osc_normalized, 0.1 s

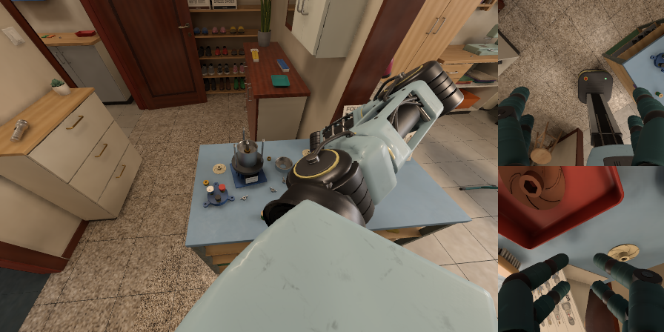R 108 -710 93, -12 -53 -84, 97 -22 0, 27, tips 18 -21 131, 19 22 131, -19 21 131, -19 -21 131. L 440 182 560, 0 0 -100, 0 -100 0, 112, tips 19 66 131, 19 -66 131, -19 -66 131, -19 66 131. Base. Head -57 50. Camera 94 -65 696, 35 -54 -76, -83 -55 0

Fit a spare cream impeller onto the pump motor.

[0.082, -0.112, -0.025, 0.000, 0.002, 0.204, 0.53, 0.000, 0.000, 0.000, 0.000, 0.000, 0.000, 0.000, 0.000, 0.000, 0.000, 0.000, 0.000, 0.000, 0.000, 0.000, 0.000, 0.000, 0.000, -1.00, 0.000, 0.000, 0.000, 0.000, 0.000, 0.000, 0.000, 0.000, 0.000, 0.000, 0.000, 0.000, 0.000, 0.000, 0.000, 0.000, 0.000]
